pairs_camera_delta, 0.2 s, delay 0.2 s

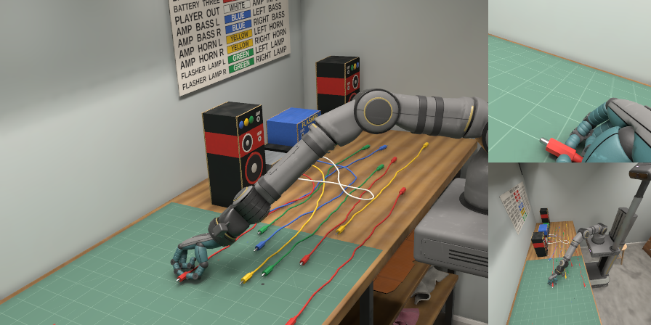R -127 247 1241, -26 96 -9, -83 -17 54, 2, tips 15 28 90, 15 47 91, 5 36 55. Base. Camera 664, -7 -93 -35

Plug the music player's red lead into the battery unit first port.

position x=+4 y=-38 z=-12 grip=-2 thumb thumb_x=+0 thumb_y=+3 thumb_z=-1 index index_x=+1 index_y=-3 index_z=-1 middle middle_x=+0 middle_y=+1 middle_z=-2 | base forward=+0 left=+0 turn_left=+0.0
